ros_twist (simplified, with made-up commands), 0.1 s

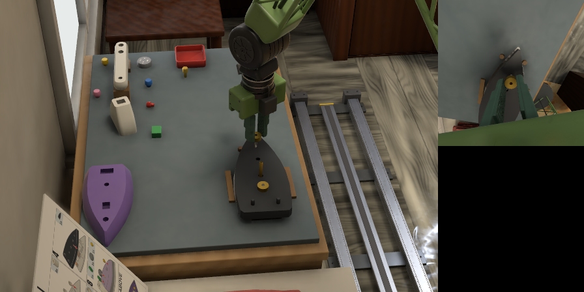R 719 6 71, 0 0 -100, -20 -98 0, 21. Base. Camera -36 906 1054, 53 -55 -65, -72 -69 0

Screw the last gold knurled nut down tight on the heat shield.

twist: {linear: {x: 0.001, y: 0.002, z: -0.039}, angular: {x: 0.00, y: 0.00, z: 0.00}}
gripper: {position: 0.013}
cmd_vel: {linear: {x: 0.000, y: 0.000}, angular: {z: 0.00}}
